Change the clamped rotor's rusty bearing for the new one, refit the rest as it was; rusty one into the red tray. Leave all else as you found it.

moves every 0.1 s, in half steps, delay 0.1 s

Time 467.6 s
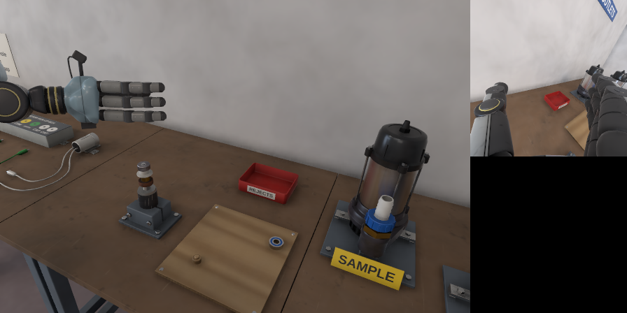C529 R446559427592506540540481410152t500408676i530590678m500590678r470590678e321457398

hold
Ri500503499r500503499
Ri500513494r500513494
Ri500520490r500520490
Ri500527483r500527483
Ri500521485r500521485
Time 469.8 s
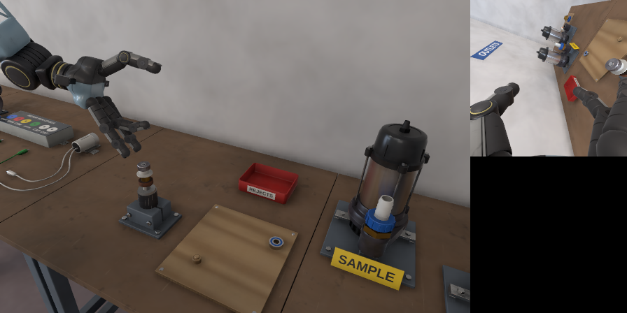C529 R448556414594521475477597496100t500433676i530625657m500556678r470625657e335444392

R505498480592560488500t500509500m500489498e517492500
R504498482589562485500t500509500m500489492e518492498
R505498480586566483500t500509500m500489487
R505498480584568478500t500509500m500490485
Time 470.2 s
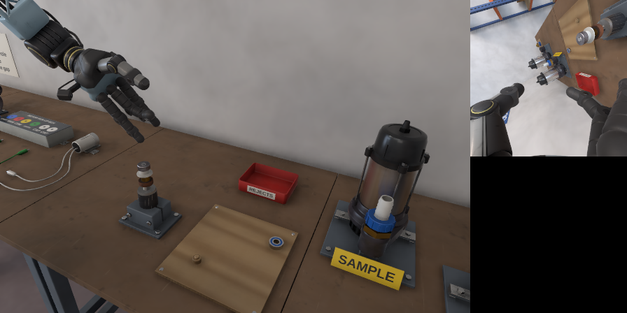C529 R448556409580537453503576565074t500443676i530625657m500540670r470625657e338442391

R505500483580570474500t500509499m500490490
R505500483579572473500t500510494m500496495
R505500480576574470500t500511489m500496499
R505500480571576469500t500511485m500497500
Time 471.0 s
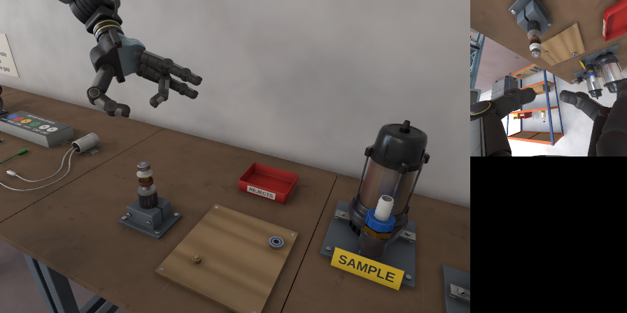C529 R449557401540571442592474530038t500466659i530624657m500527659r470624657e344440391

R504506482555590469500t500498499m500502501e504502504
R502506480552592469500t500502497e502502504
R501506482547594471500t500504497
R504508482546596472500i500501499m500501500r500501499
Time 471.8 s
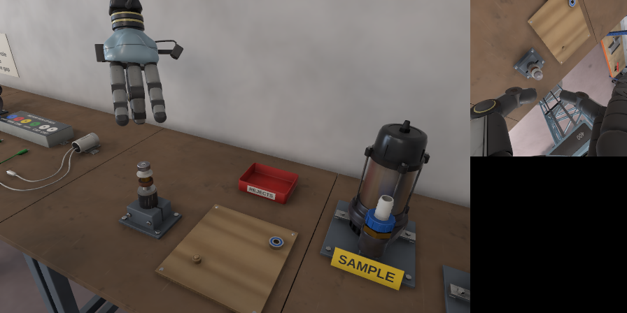C529 R449562394507595470512470405039t500467658i530623658m500529660r470623658e346441393

R502518483535602487500
R501522484532602489500
R503524486530596492500
R501528487525582497500
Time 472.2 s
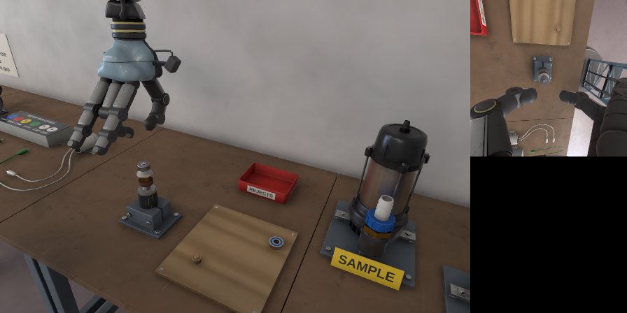C529 R450567392501600492439495421038t500468658i530623659m500529660r470623659e347443396

R500530489517554500500
R503530491
R500524497
R499516499500498500500
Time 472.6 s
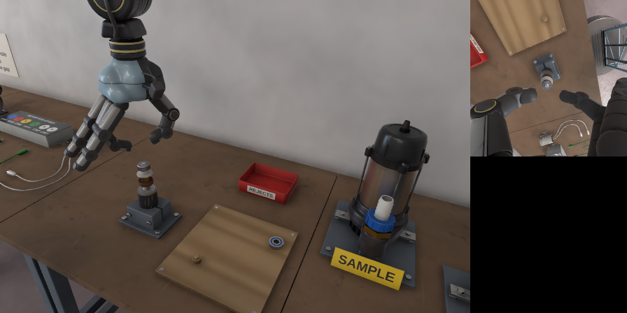C529 R450573390500600500422500437038t500468658i530623659m500529660r470623659e351444398

R500508500500500500500
R500502500
hold
hold
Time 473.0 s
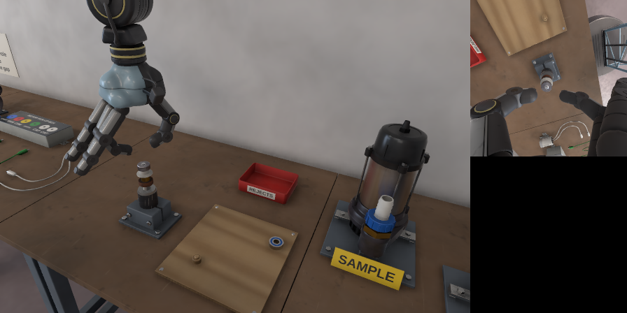C529 R450574390500600500422500438038t500468658i530623659m500529660r470623659e351444398

hold
R500502500
R499508504500508500500
R496516510500518500500
R493526513500532500500e488536533
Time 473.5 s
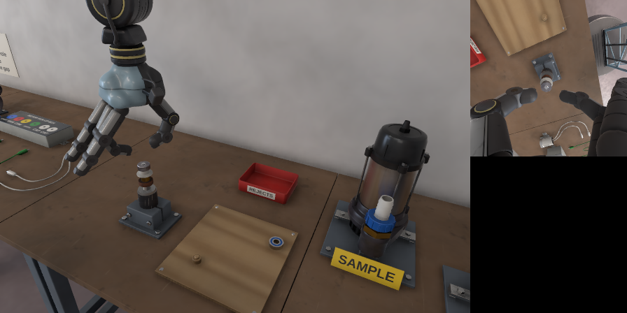C529 R450575391500600500419500441038t500468658i530623659m500529660r470623659e351446400

R495534511500542500500
R496540507500532500500
R499540504501516499500
R500532500501506499500
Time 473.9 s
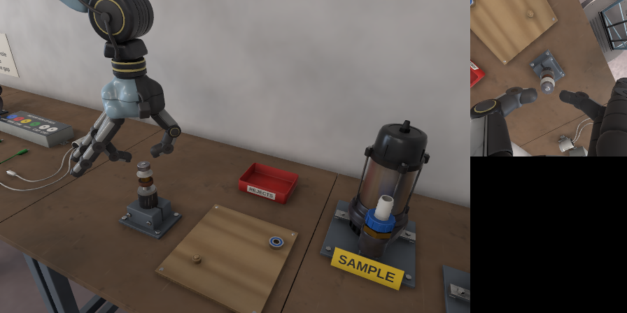C529 R448583393500600500408500462038t500468658i530623659m500529660r470623659e351454407

R499522499500502500500
R499514499
R500508500
hold
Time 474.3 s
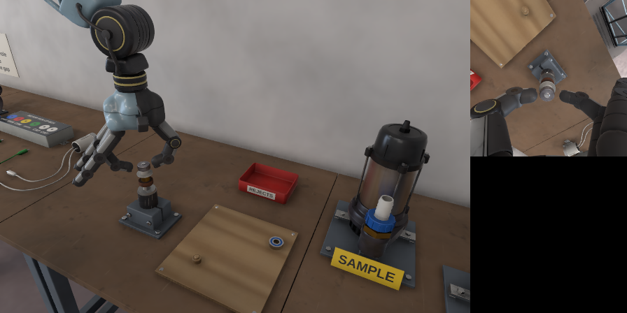C529 R448587393500600500407500463038t500468658i530623659m500529660r470623659e352456409

R501500499
hold
hold
hold
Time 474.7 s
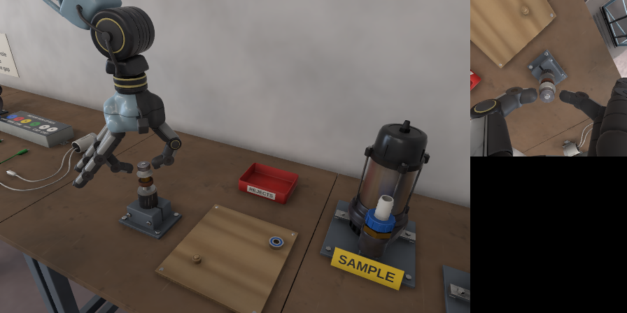C529 R448588393500600500407500463038t500468658i530623659m500529660r470623659e352456409

R500500500500498500500t500504500i500502498m500496500r500502498
Rt500505500m500495500
Rt500505500m500495500
Rt500504500m500495500
Rm500495500
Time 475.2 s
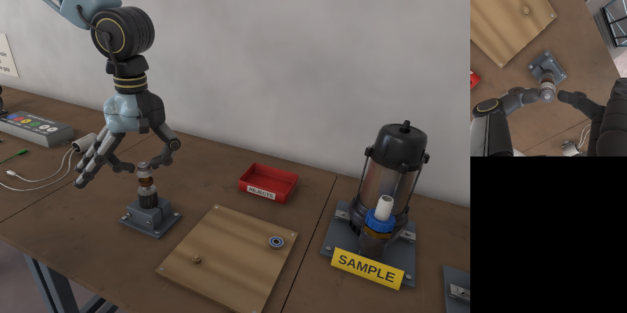C529 R448588393500600500407500462029t500472658i530622659m500524660r470622659e352456409

Rt500498500m500495500
Rt500497499m500495500
Rm500498500
Rt500510496i500501499m500487493r500501499
Rt500519491i500497502m500475484r500497502
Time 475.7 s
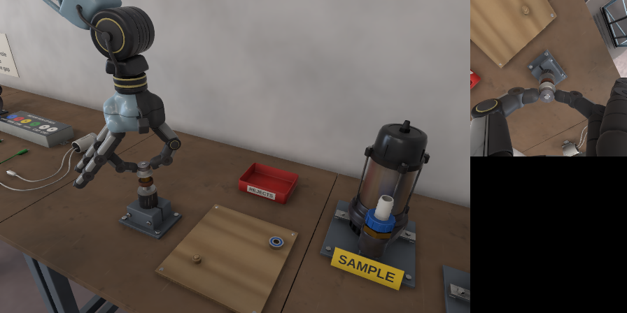C529 R448588393500600500407500462025t500471658i530622659m500519660r470622660e352456409

Rt500524487i500494505m500467475r500494505
R500498500500494500500t500522488i500493506m500468477r500493506
R500498500500474500500t500523488i500494504m500466476r500495504
R500498500500450500500i500495503r500495503e512476481
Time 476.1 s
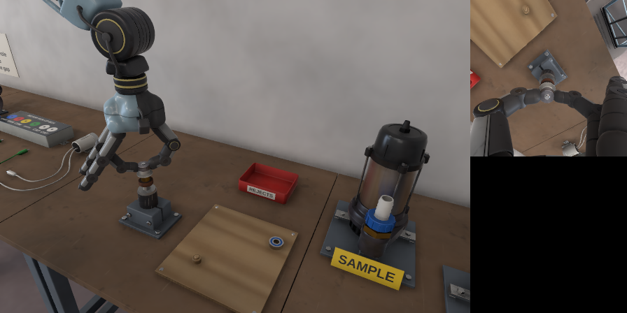C529 R448588393500600500409500459019t500475657i530613667m500518659r470613666e353454408

R500498500500428500500i500495503r500496503
R500498500500414500500i500493504e526460467
R500498500501410501500i500492504
R500498500499408501500
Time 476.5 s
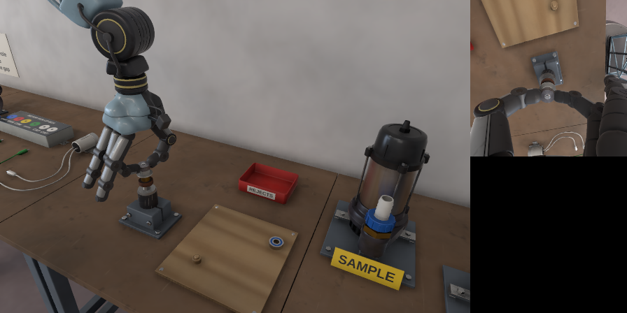C529 R449588393500600500444500417019t500476657i530605671m500518659r470608670e359446401

R500498500500406500500i500494503
R499498501500404500500i500493503r500499500e533458457
R497498500500404500500
R499498501500404500500
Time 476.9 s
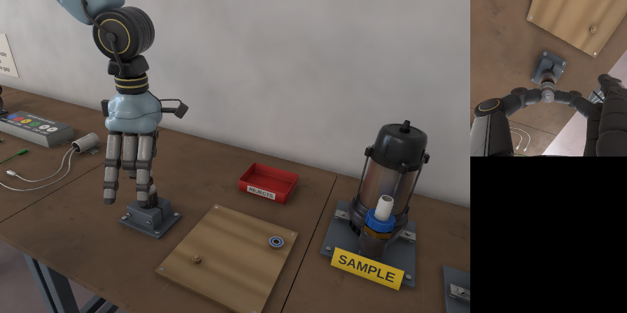C529 R449588393500600500512500401019t500476657i530597675m500518659r470606672e367437392

R499498501500404500500e539464457
R497498500500402500500
R497498500499400501500
R497498500500400503500e537474458
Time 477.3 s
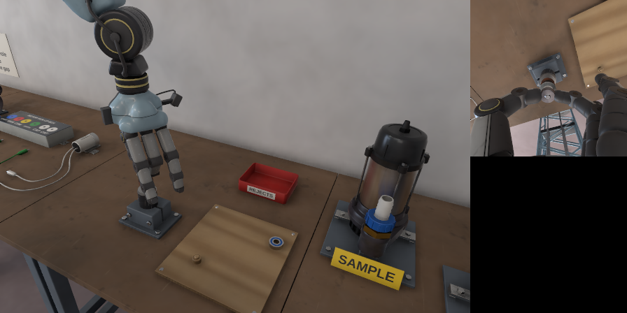C529 R449588393500600500575500434019t500477657i530595676m500518659r470602674e376429383

R497498500501400501500
R497498500500398500500
R497498500500398500500
R496498502501400501500
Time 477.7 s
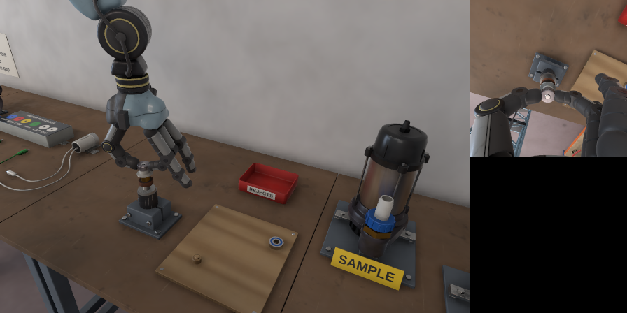C529 R449588393500600500600500505019t500477657i530595676m500519659r470601674e384425374

R497498500500400503500e530486468
R497498500499398501500
R497498500500398500500
R497498500501400501500
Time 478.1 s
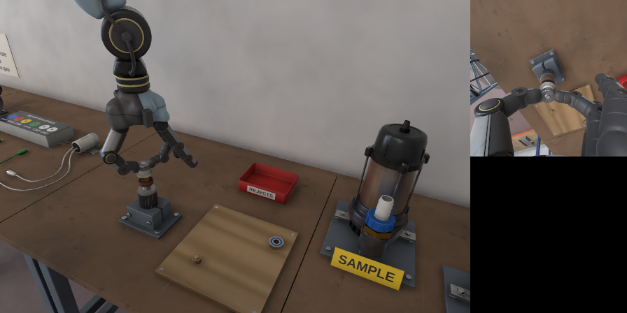C529 R449587393500600500569500573019t500476657i530595676m500518659r470601674e391422367

R497498500499400501500
R497498500500400500500
R497498500500400500500e522494477
R497498500500400500500
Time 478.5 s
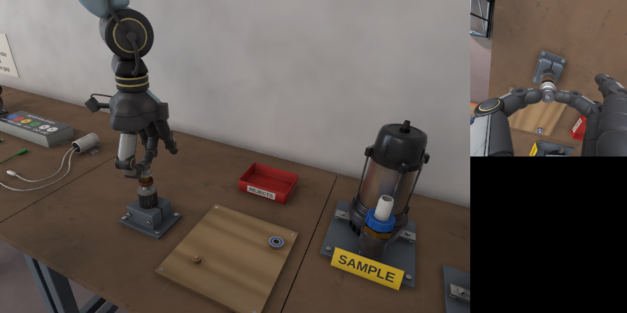C529 R449587393500600500500500600019t500476657i530595676m500518659r470601674e397420361

R497500500499398501500
R497498500500398500500
R497498500500400500500
R497498500500400500500e518498481
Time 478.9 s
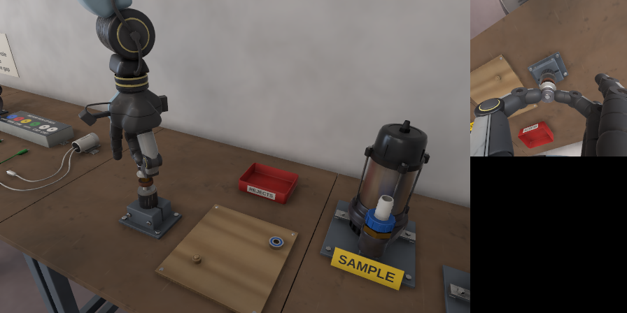C529 R449587393500600500430500572019t500476657i530595676m500518659r470601674e403419355

R499498501500400500500
R499498501500400500500
R499498501500400500500
R499498501500404500500
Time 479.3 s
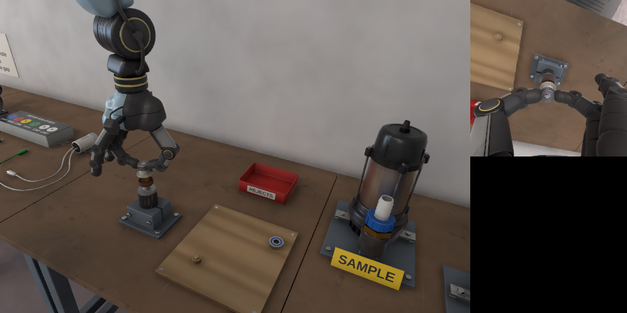C529 R449587393500600500400500504019t500476657i530595676m500518659r470601674e407419351

R499498501500412500500
R499498501500430500500
R497498503500452500500
R497498503500472500500
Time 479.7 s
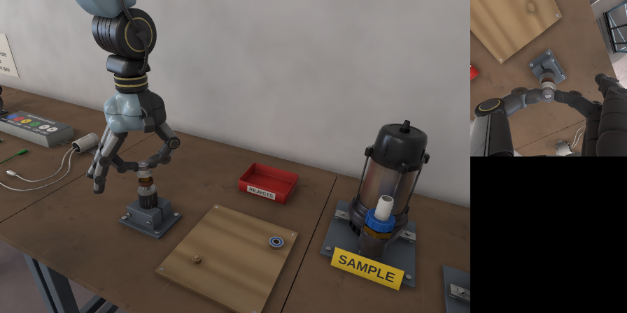C529 R449587393500600500415500447019t500476657i530595676m500518659r470601674e411419347

R497498503500488500500
hold
hold
R497498503500504500500t500517490m500472483r500505497e504500493
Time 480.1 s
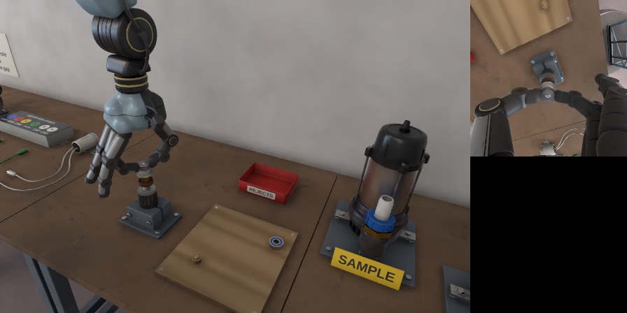C529 R449587393500600500421500439019t500476657i530595676m500518659r470601674e412419346

Rt500506497m500489495r500502499e507502490
Rt500499500m500499500r500501500
R497500503500504500500m500499500r500499500e504500496
R497500503500506500500m500500499e506500497
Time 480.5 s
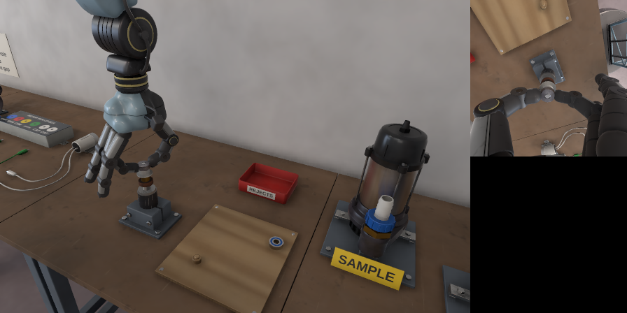C529 R449587393500600500420500440022t500474658i530595676m500520660r470602674e413419344

R500500500500510500500t500500499m500500499r500498502
R499500501500530500500t500498499i500505498m500503499r500501500
R499500501499556499500t500494500i500513493m500507499r500509495
R500500500499578499500t500494500i500520489m500508500r500514491
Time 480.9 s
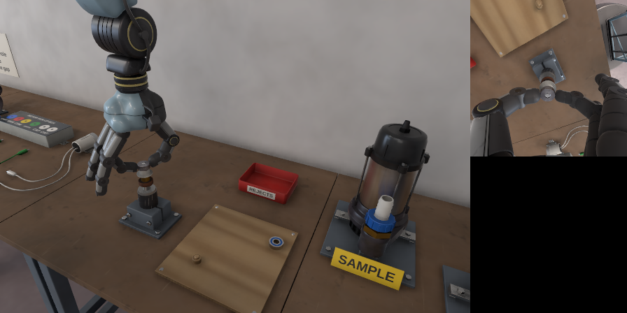C529 R449587393500600500411500454026t500473657i530598675m500522660r470602674e412419346

R500500500500594500500t500497500i500519488m500504500r500517488
R500500500500600500500t500500501i500514490r500511491
R500500500500600500500t500502500i500509492m500499500r500505496
R501500501499600499500i500506495r500505496
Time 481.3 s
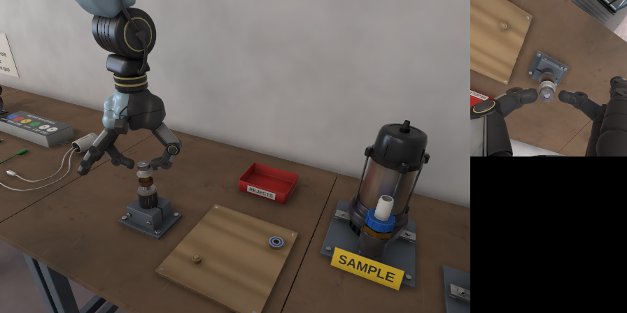C529 R449587393500600500403500522035t500469658i530619662m500527660r470616664e408419350

R503500500499600499500t500502500i500504497r500506495
R500500500500600500500
R500498500500600500500r500505496e474502525
R500498500500600500500r500505496
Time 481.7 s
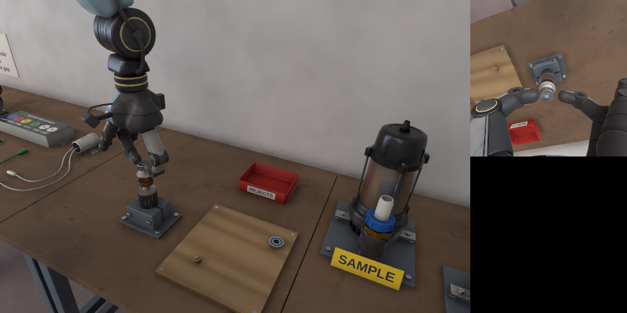C529 R449587393500600500445500584032t500471657i530625657m500527660r470620662e403419355

R501500501500598500500r500504496
R501500499500598500500r500502498
R501500499500600500500r500503497
R500500500499600499500
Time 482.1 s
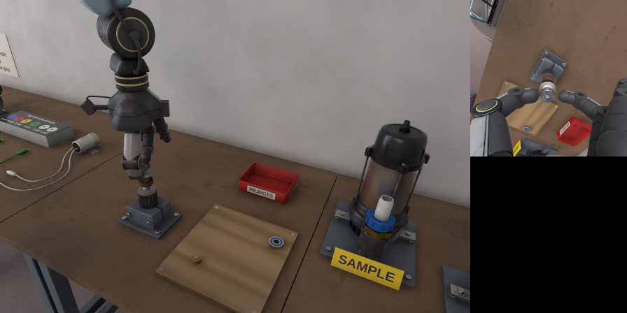C529 R449587393500600500518500598032t500471658i530624657m500527660r470621660e398420360

R501500499499600499500i500500499
R501500499500600500500e471508530
R501500499500600500500i500502498
R500500500500598500500
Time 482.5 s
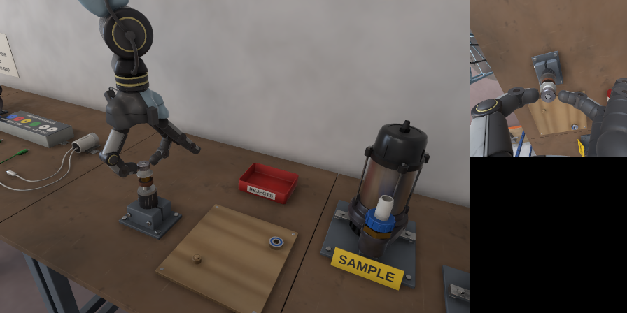C529 R449587393500600500581500559032t500471658i530621660m500527660r470622659e392421366

R499500499500598500500
R500500497499600499500
R500500500499600499500
R500500500500600500500e461518538
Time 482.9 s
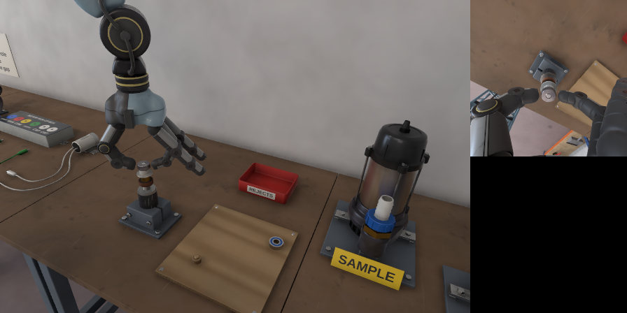C529 R449587393500600500599500487032t500471658i530623658m500527660r470622659e385424372

R501500499500600500500
R499500499499598499500
R500500500499598499500
R499500499500600500500
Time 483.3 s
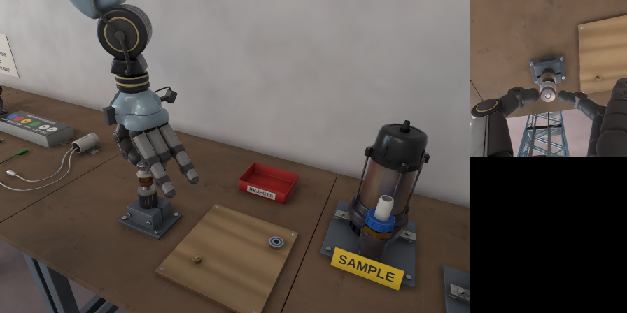C529 R449587393500600500563500423032t500471658i530623658m500527660r470622659e377428381

R499500499500600500500
R499500499499598499500
R500500500499596499500e453538549
R500500500499594499500
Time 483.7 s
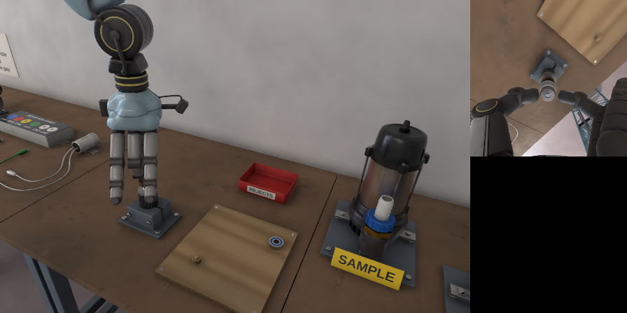C529 R449587393500600500493500400032t500471658i530623658m500527660r470622659e368435390

R500500500500594500500
R499500499501592499500
R500502500499586499500
R500502500499578499500e467546543
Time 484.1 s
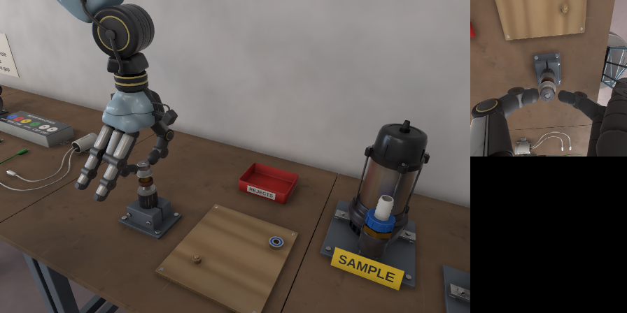C529 R449587393500600500430500429032t500471658i530623658m500527660r470622659e360444399

R500502500500560500500e468548542
R500500500500540500500
R500500500500520500500
hold
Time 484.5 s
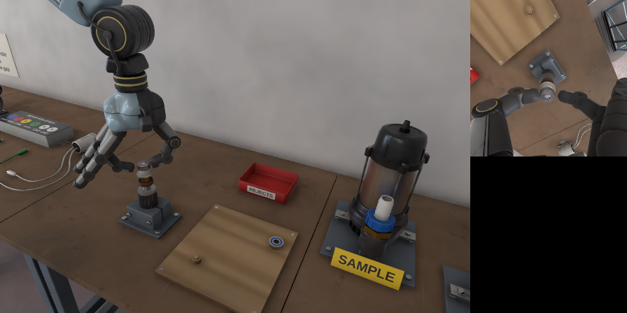C529 R449587393500600500407500462032t500471658i530623658m500527660r470622659e355451405

hold
R500500500500500500500
hold
Rt500501500i500501499m500499500r500503497
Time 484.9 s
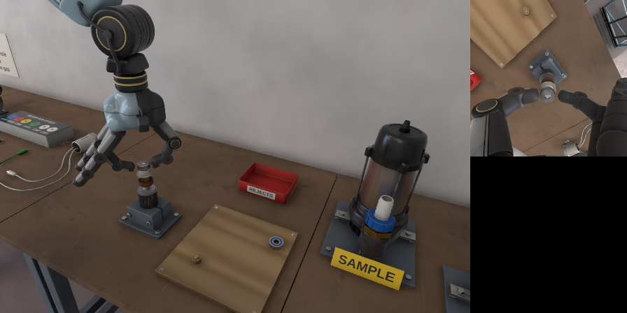C529 R449587393500600500407500463032t500471658i530623658m500526660r470622659e355451405

Rt500505500m500496500
Rm500496500
Rt500504500i500502498m500496500r500503497
Rt500498500m500496500
Rm500496501
Rt500501499m500499499
